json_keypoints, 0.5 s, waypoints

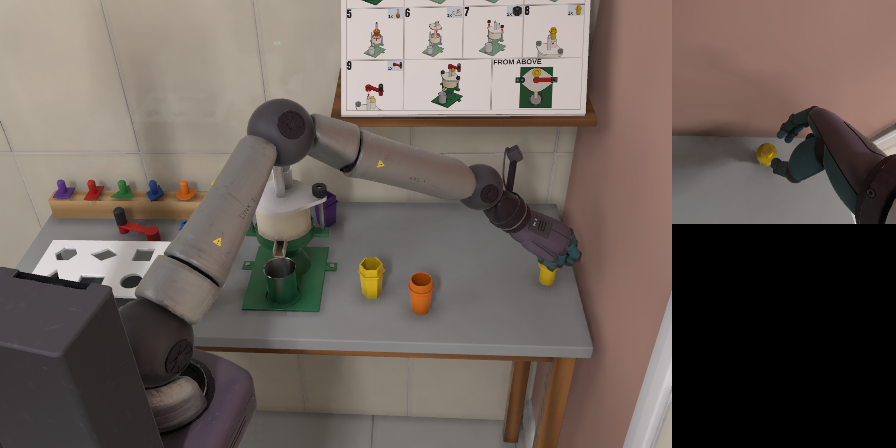R 589 -498 91, 42 -7 -91, -18 -98 0, 32, tips 15 23 124, 24 70 125, 6 71 125, -10 40 66, -22 39 60. Base. Camera -479 -457 952, 75 26 -61, 29 -96 -5
{"arm": {"points": [539.2, -489.2, 199.8, 593.6, -472.3, 91.0, 584.4, -523.6, 91.0], "thumb": [14.6, 23.2, 123.9], "index": [23.9, 69.7, 125.3], "middle": [6.0, 70.9, 124.9], "ring": [-10.3, 40.4, 66.4], "little": [-21.7, 38.7, 59.9]}, "base": [0.0, 0.0, 0.000]}

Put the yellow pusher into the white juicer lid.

{"arm": {"points": [560.7, -492.1, 172.7, 613.6, -481.5, 63.7, 606.9, -520.2, 63.8], "thumb": [14.7, 28.8, 123.9], "index": [23.9, 60.7, 125.3], "middle": [6.0, 63.2, 124.9], "ring": [-10.3, 40.4, 65.8], "little": [-21.4, 38.7, 60.0]}, "base": [0.1, 0.2, 0.000]}
